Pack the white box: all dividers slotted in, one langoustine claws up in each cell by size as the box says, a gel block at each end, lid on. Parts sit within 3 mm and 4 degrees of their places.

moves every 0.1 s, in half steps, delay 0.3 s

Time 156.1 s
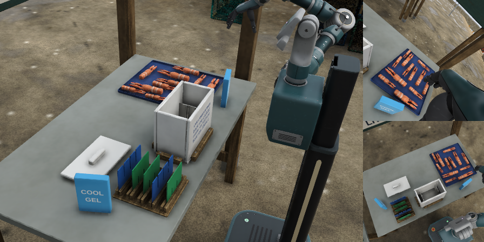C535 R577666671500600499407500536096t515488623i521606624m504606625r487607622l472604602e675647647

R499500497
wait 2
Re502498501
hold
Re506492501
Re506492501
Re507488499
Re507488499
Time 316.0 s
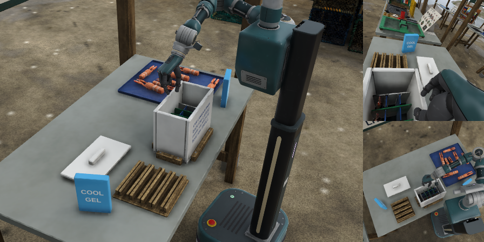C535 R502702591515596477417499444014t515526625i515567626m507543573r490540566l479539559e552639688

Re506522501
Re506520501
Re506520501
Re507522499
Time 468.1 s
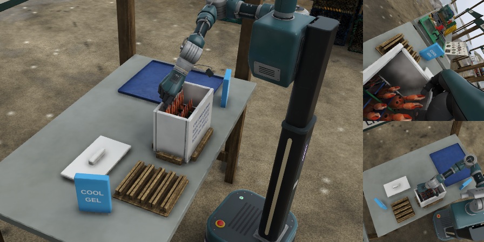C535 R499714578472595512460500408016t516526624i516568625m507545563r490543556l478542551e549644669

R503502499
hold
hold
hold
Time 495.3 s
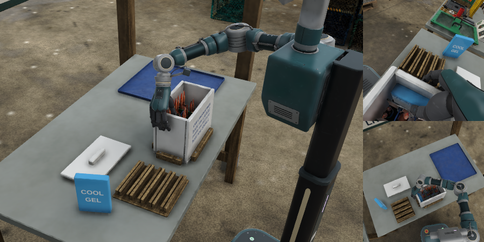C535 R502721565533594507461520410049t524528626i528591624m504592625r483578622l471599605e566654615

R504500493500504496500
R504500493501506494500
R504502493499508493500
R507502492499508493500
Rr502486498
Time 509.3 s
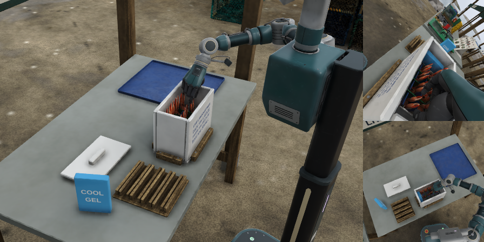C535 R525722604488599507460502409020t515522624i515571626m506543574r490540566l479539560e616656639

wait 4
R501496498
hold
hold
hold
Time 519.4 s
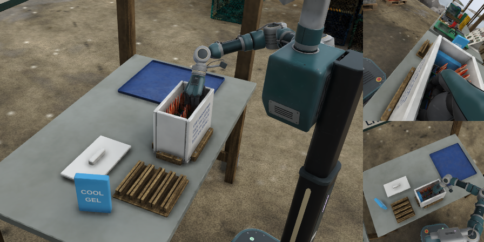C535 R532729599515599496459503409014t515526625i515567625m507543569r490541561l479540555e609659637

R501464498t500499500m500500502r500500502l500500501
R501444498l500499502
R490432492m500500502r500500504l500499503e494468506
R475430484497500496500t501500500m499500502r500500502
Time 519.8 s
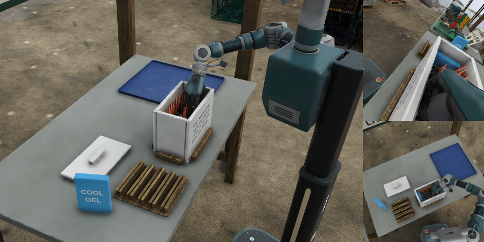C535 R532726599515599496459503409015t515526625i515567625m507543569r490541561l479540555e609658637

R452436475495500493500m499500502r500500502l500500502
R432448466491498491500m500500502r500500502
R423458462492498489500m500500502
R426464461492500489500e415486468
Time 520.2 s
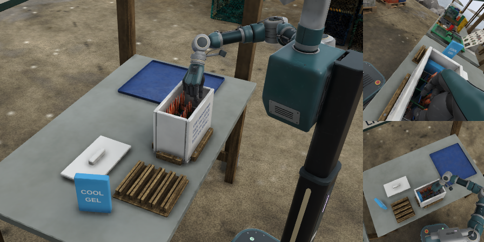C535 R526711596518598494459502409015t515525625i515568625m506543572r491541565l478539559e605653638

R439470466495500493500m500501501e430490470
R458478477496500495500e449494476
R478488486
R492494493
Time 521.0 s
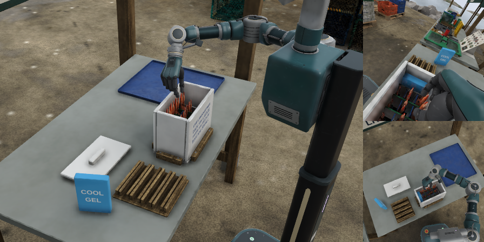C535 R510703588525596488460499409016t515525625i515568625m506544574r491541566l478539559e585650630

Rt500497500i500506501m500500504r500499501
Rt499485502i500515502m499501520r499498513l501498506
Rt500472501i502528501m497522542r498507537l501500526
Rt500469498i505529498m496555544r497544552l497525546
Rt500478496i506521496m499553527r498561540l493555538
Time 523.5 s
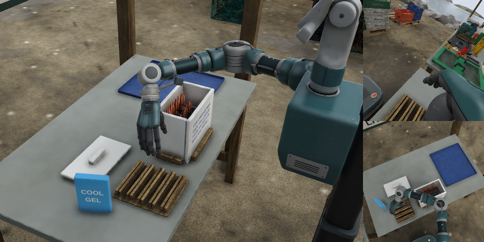C535 R494703502527596495482500402096t515488623i521602625m504606625r487607622l472605602e557650560

hold
hold
hold
hold
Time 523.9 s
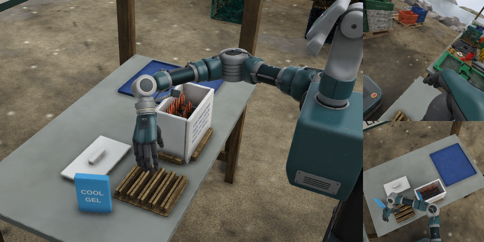C535 R493703490527596496485500401096t515488623i521602625m504606625r487607622l472605602e554650550

hold
hold
hold
hold
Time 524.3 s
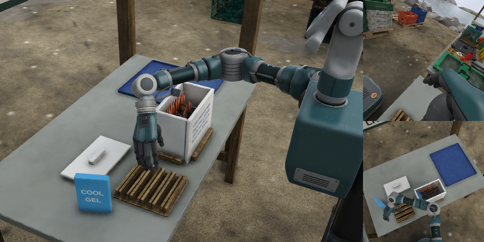C535 R493703491527596495485499401096t515488623i521602625m504606625r487607622l472605602e554650551

hold
hold
hold
hold
R497500496500508500500t500508501i500499500m500497500r500497500l500497501
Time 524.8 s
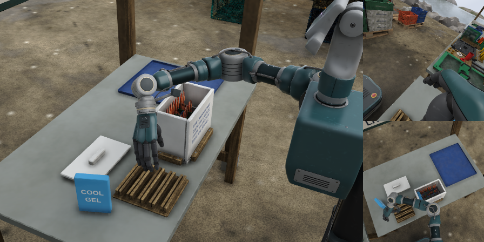C535 R493703491527596495485499401096t515488623i521602625m504606625r487607622l472605602e554650551

R492502498501516498500t500513501i500494500m500491500r500491500l500493504
R485504498499532497500t500515501i500492500m500488500r500489500l500492504
R479506497498544495500t500513500i500493499m500488500r500489500
R473506499498556495500t500506500i500492499m500488500r500489500l501493503
R470508497498560495500t500505500i500500499m500499500r500494500l501494502e520496518
R470508497497560496500t501516499i500493500m500496500r500494500l501493502e520492518
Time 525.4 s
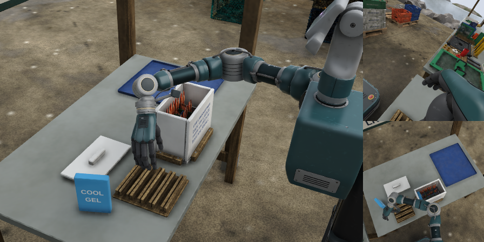C535 R491704491527596491470499405077t515502624i521593626m504596625r487597622l472597606e556651553

R471508498496560495500t500501500i500496500m500496500r500497500e518490517
R471508498496562495500t500506500i500494500m500496500e515486515
R471508498495562497500t499493500i500499500m500498500
R470506497495562497500i500501500
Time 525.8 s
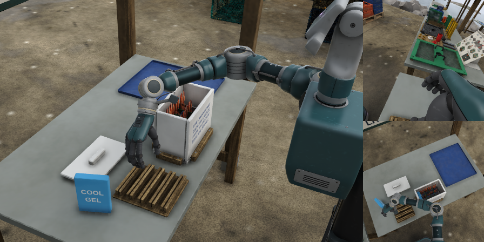C535 R484705490525595479435500424058t516515624i521587625m504589625r488587622l473589609e560649556

R471508498495562497500
R472508496495562497500
R473508494494560499500
R473508494494562499500
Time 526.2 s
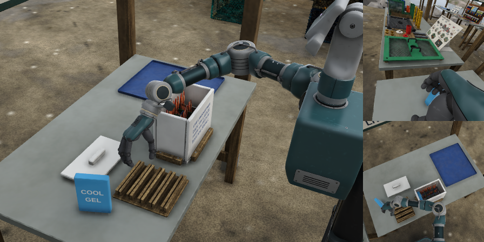C535 R478707490515593466409500458060t515510624i521585625m504586625r488586622l473588609e562645558

R472510496496562500500
R472510496496562500500
R472508496495564502500e492572486
R472506496495564502500e489570482
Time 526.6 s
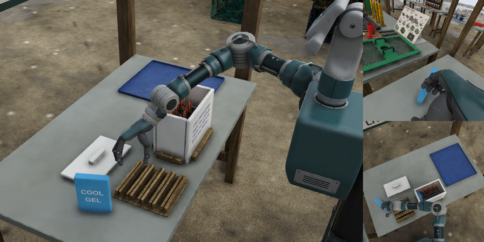C535 R471709490498591459400500504062t515509624i521585625m504586625r488586622l473588609e560640557

R474508497494564503500
R471508495495562504500
R472510493495562504500
R472510493495562504500e459530447
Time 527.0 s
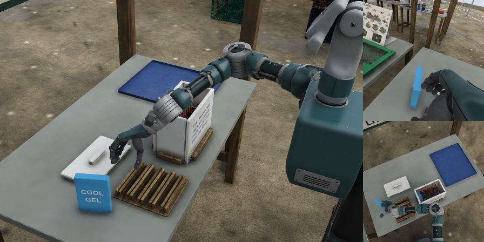C535 R465711489480590460411500546062t515509624i521585625m504585625r488586622l473588609e557651553

R474510493495562504500e455524441
R473508492496562503500e455522433
R473508492498562503500e456522427
R472510489497560505500
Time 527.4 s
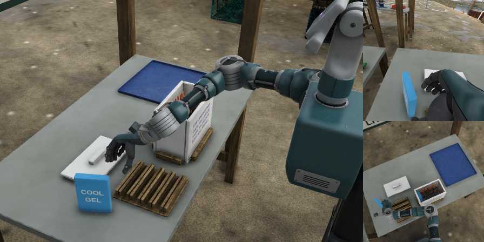C535 R458713489462587470438500579062t515509624i521585625m504585625r488586622l473588609e549658543

R474510490499560506500
R473510492500558504500
R475508491500554504500
R482506492501540503500
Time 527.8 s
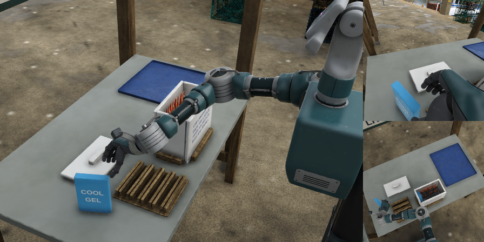C535 R453714488451586484471500596062t515509624i521585625m504585625r488586622l473588609e541663527

R490504494501526503500
hold
hold
R502498501500500500500
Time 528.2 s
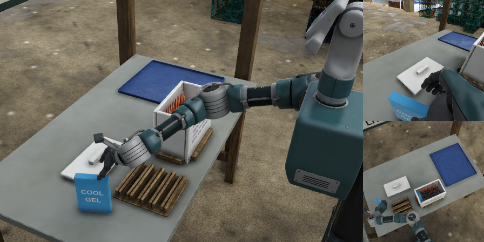C535 R447716487446584503505500600062t515509624i521585625m504585625r488586622l473588609e536665513

hold
hold
Rt510515501i500494500m500507500r500505500l500507498
Rt510516501
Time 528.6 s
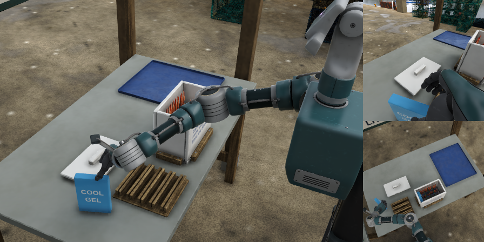C535 R447716487446584504507500600062t515509624i521585625m504585625r488586622l473588609e535665512

Rt508513500i500495500m500505500l500507498
Rl499505498
hold
hold
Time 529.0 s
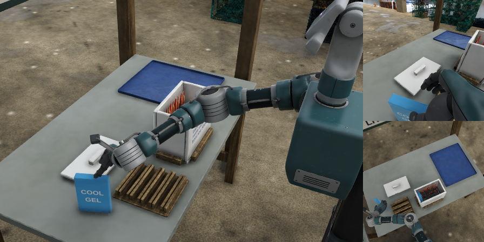C535 R447716487446584504507500600049t523522625i521580625m504592626r487591622l473595607e535665512

hold
hold
hold
hold
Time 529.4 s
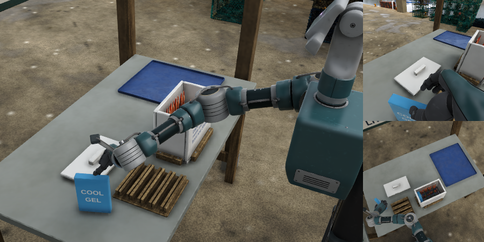C535 R447716487446584504507500600046t525525625i521579625m504592626r487591622l472599605e535665512

hold
hold
R503500499
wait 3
R501506494
R500516491e498502487
R493530492e497504480
R487536495
R481540496
R479536500
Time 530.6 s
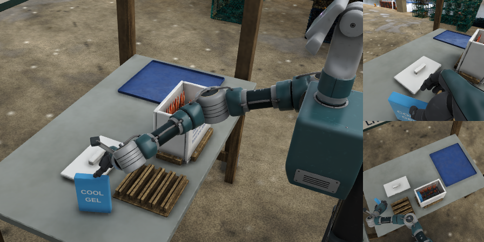C535 R446720486446584504507500600046t525525625i521579625m504592626r487591622l472599605e535666510

R484528505
R490518506
R497508505
hold
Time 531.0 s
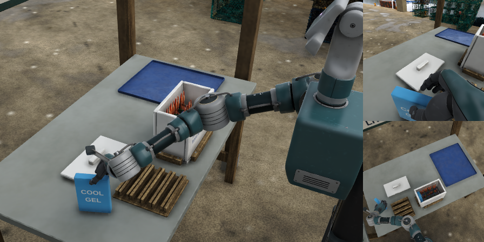C535 R442727487446584504507500600046t525525625i521579625m504592626r487591622l472599605e535668504

hold
hold
Rt500503500i500491501
Rt500508500i502489500
Ri502485497
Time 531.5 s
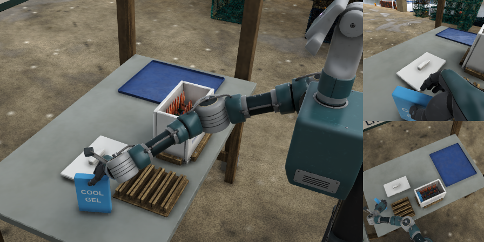C535 R442727487446584504507500600046t525525625i521579625m504592626r487591622l472599605e535669503

Rt499509500i501485497
Rt499513498i499486496
Rt499516496i499486495
Rt499514496i499486495
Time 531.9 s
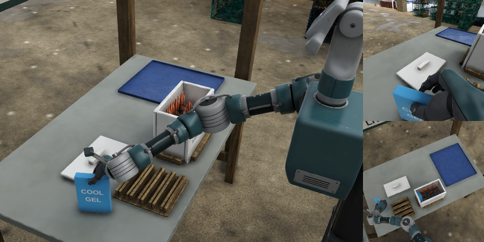C535 R442727487446584504507500600035t525529625i523566625m504592626r487591622l472599605e535669503

Rt499512496
Rt501511497
Rt503512497
hold
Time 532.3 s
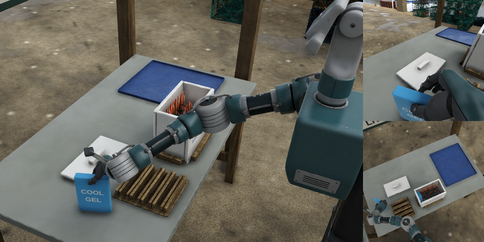C535 R442727488446584503507500600034t524529626i524565624m504592626r487591622l472599605e535669503

hold
R501488498
R503474499
R508448507
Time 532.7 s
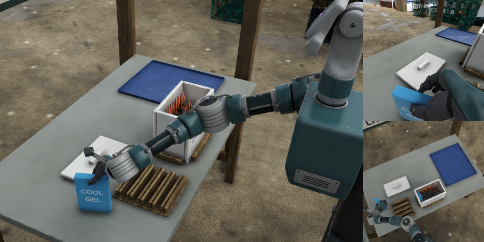C535 R442727488446584504507500600035t526528626i524564624m504592626r487591622l472599605e535669503

R515426518
R528404536501504503500e501458567
R540396552502506501500e510454581
R546390562500508500500e515452584
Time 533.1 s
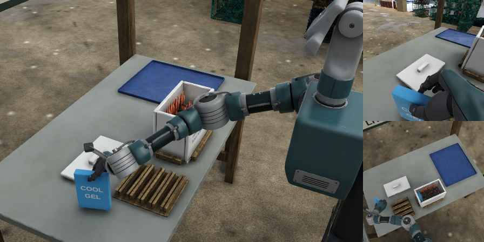C535 R443719489446584504507500600035t526528626i524564624m504592626r487591622l472599605e535666508

R549392564500508500500e520454580
R549394564500508500500e526454576
R551398565500508500500e527454570
R552402570500508500500e533458569
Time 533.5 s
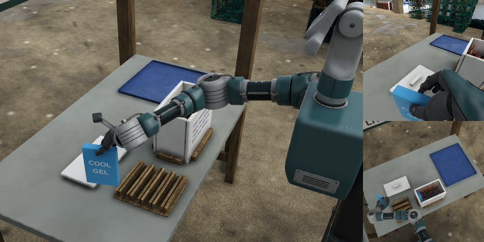C535 R451699501446584506512500599035t526528626i524564624m504592626r487591622l472599605e538656525

R557412575500508500500e541462571
R560426582500508500500e550468574
R564438586502508501500e556472572
R567452590502508501500e565478573
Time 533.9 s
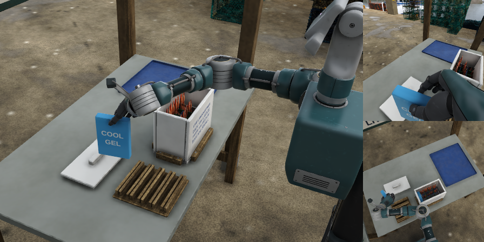C535 R461680515446584509517500599035t526528626i524564624m504592626r487591622l472599605e544648540

R567462593500508500500
R569476594500508500500
R569486594500508500500
R569494594502506501500e587498558
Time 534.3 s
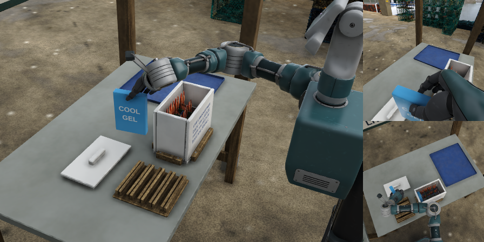C535 R474670534447584512522500598035t526528626i524564624m504592626r487591622l472599605e557643554

R569496594501506498500e590494552
R571496595501508498500e591494546
R569496594500508500500e592500540
R569496594502508501500e593496534
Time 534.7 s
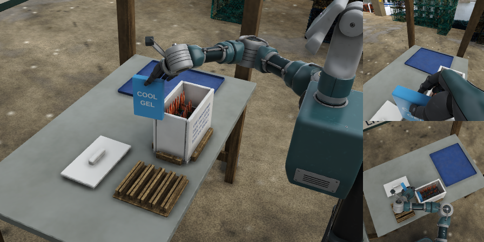C535 R490669556448584515527500596035t526528626i524564624m504592626r487591622l472599605e574643566

R569494594502508501500
R569494594502508501500
R570496592500506500500
R570496592500506500500e594490511
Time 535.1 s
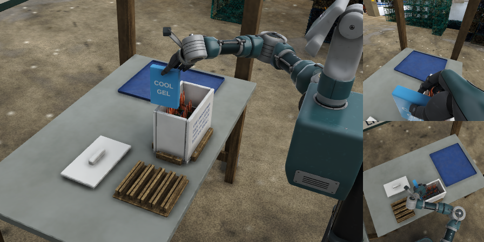C535 R502669574448584517532500595035t526528626i524564624m504592626r487591622l472599605e593643573

R569494594502506501500
R569496594502508501500
R568496591500508500500
R562496583500506500500
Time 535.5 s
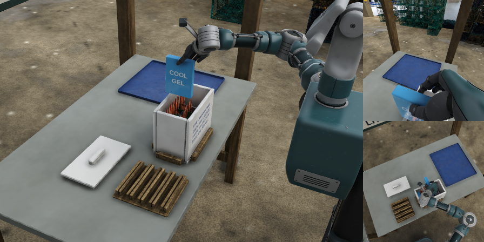C535 R517669596449584520536500593035t526528626i524564624m504592626r487591622l472599605e611641576

R552494568502506501500
R536494546
R524496527
R512496511
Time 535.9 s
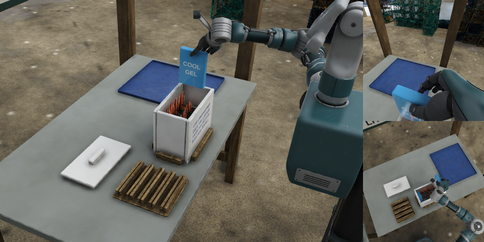C535 R528669611450584522540500592035t526528626i524564624m504592626r487591622l472599605e624641575

hold
hold
hold
hold
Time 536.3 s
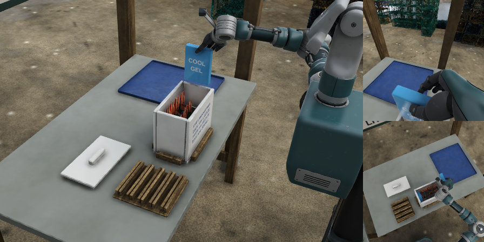C535 R531669615450584522541500591035t526528626i524564624m504592626r487591622l472599605e627640575

hold
R501496494
hold
hold
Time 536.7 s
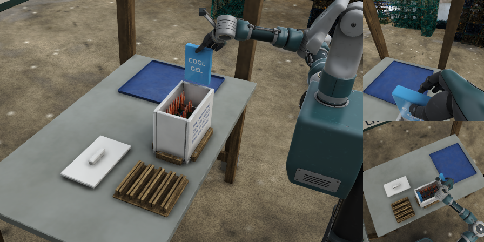C535 R531669615450584522541500591035t526528626i524564624m504592626r487591622l472599605e627640575

hold
R497500485497496501500
R494510474496492503500
R494528474496492503500
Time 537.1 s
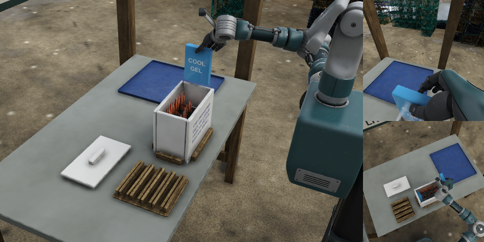C535 R531669615450584522541500591035t526528626i524564624m504592626r487591622l472599605e627641575

R497544485
R500558496500498500500
R502564501
R505566503
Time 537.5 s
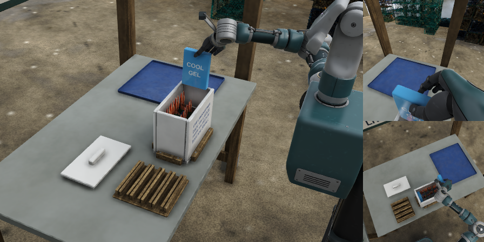C535 R529675611449584518537502593035t526528626i524563624m504592626r487591622l472599605e628641574

R505564503
R504556500
R501548498e497502501
R501544498
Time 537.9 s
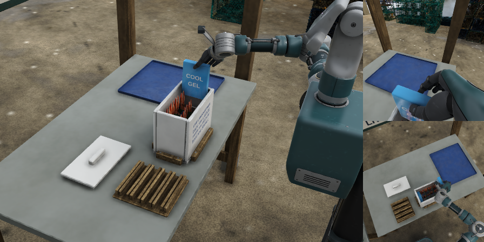C535 R530690612449584518536502593035t526528626i524563624m504592626r487591622l472599605e629644574

R501542498
R504544497
R504540497
R503536499
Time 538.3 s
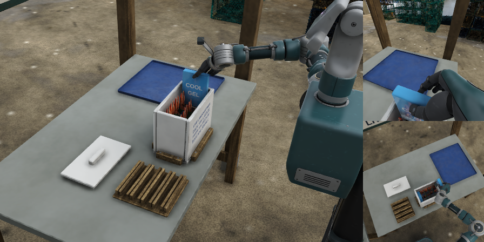C535 R530699612449584518536502593035t526528626i524563624m504592626r487591622l472599605e627645574

R501528498
R501514498
hold
hold
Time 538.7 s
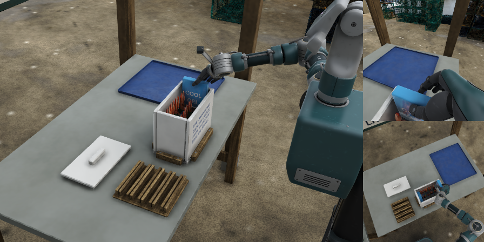C535 R530707612449584518536502593035t526527626i524563624m504592626r487591622l472599605e626647574

R504496497
hold
Rt500524494r500486500
Rt501526493r498488501
Rr498485499
Rt503524492i498487495r499485497
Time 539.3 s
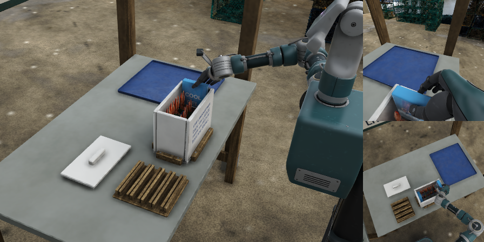C535 R530708612449584518536502593035t526527626i524563624m504592626r487590622l472599605e626647574

Ri498486495r500485497
Rt504523493r500486497
Rt504524492r500486496
Rt505525492r500486496
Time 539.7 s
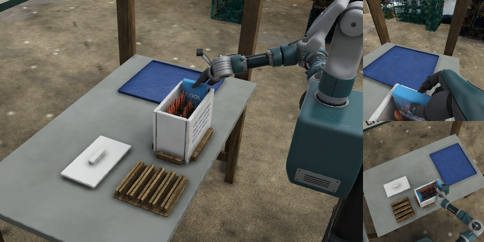C535 R530708612449584518536502593034t526529626i524564624m504592626r485576622l471599605e626647574

Ri498488496r501486496
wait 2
Rt504525492i500507499
Ri500511501
Ri500513502
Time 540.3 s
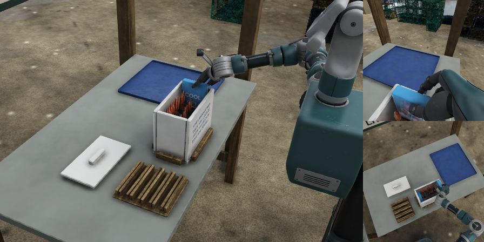C535 R530708612448584518535502594035t527528626i524563624m504592626r484574621l470599605e627647574

R503498499i501514502
Ri502511500r502485496
Ri502509499
Rt505523492i502509498
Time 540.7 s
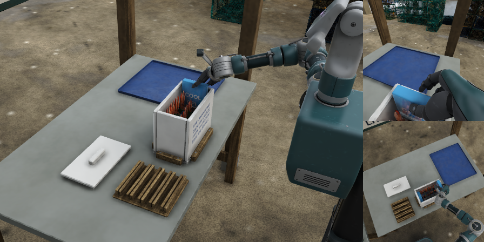C535 R530708612448584518534502594041t527529626i524577626m504592626r484575621l470599605e627647574

Ri501507499
hold
Rr501485496
hold
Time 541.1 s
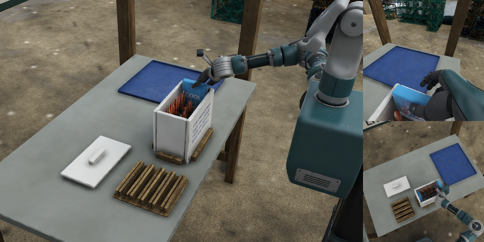C535 R530708612448584518534501594047t528529626i527590624m504592626r484575621l471599605e626647574

hold
R502496501489504491500
R499498502478504481500
R499498502471504474500
R501500503470502472500t504523493r502484496
R501500503468500471500
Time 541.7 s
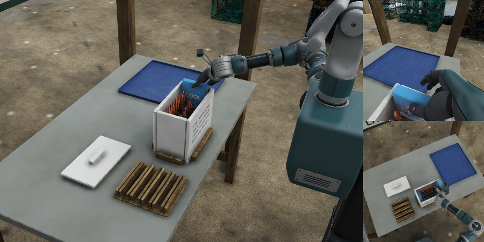C535 R530708612452586514534504594047t528529626i527591624m504592626r484576621l470599605e625647575

R501502503468500471500t502523493
R499504502470498472500t500523493
R500506500473498474500t498523493
R501512498483500486500t497523493
